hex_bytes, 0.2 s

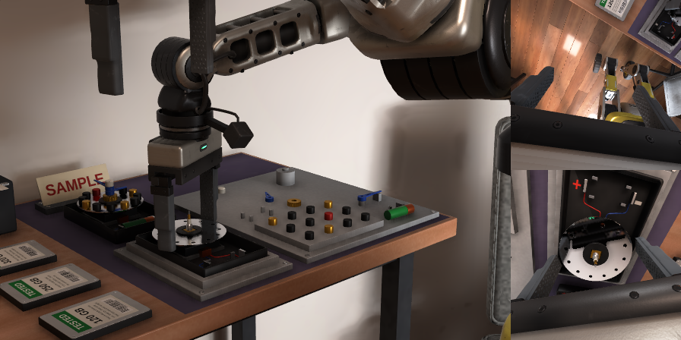R -88 374 1009, 0 100 0, -40 0 -92, 104. L -85 124 733, 0 100 0, 57 0 82, 110. Base. Camera 1266, 0 28 96, 100 1 0

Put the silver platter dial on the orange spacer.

800800800800800800031800800800800800800000800800800
